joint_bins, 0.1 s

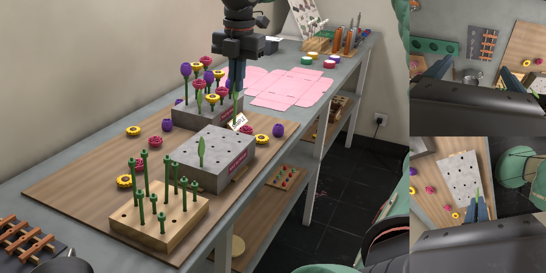R joints 149 40 -120 124 -47 79 -26, 529 -112 250, 0 0 -100, -100 -8 0, 4. L joints 130 55 -111 92 112 -102 35, 766 418 280, 0 0 -100, 0 -100 0, 110. Torso joints 469. Camera 102 621 565, 51 -72 -47, -82 -58 0

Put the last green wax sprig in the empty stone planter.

123 136 128 129 121 132 125 0 128 128 128 128 128 128 128 255 128
